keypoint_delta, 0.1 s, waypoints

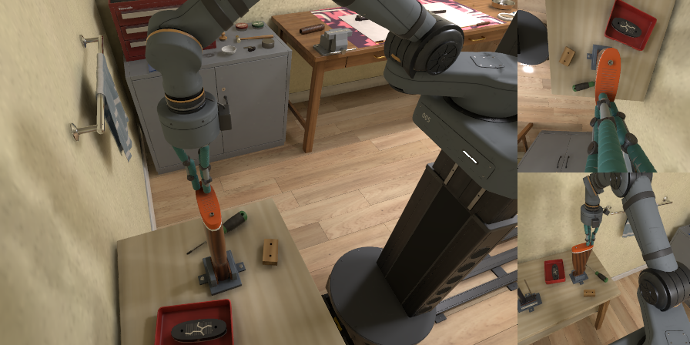R -120 490 451, 1 100 0, -35 0 -94, 13. Base. Camera 777, 0 71 70, 100 0 0

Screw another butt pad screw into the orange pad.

R500501500504501481495501518 B500500500
